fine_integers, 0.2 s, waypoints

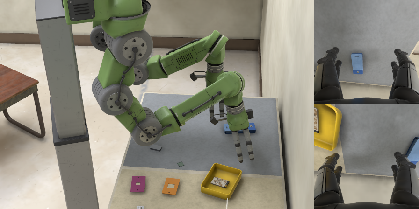R 453 -159 64, 20 -4 -98, 20 98 0, 126, tips 18 -74 147, 18 74 147, -18 74 146, -18 -74 146. L 421 57 98, 2 1 -100, 21 98 1, 126, tips 18 74 147, 18 -74 147, -18 -74 147, -18 74 147. Base. Camera -83 -1471 1181, 15 82 -56, 98 -21 -4
45322,-15909,6378,2883,29223,-267,12610,1845,-7379,14671,1842,7420,14681,-1842,7408,14649,-1842,-7411,14645,42106,5731,9824,3326,31077,124,12610,1833,7431,14654,1842,-7433,14675,-1842,-7423,14659,-1842,7424,14665,0,0,0

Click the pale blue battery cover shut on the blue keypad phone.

done
